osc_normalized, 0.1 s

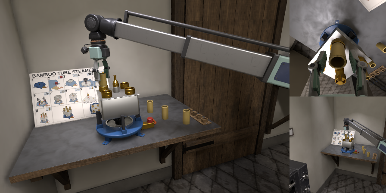R 817 -554 264, 0 0 -100, -74 -68 0, 52. Base. Camera 891 293 430, -29 -90 -31, -95 32 -5

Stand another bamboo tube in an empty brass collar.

[0.000, 0.000, 0.063, 0.000, 0.000, 0.000, -0.08, 0.000, 0.000, 0.000]
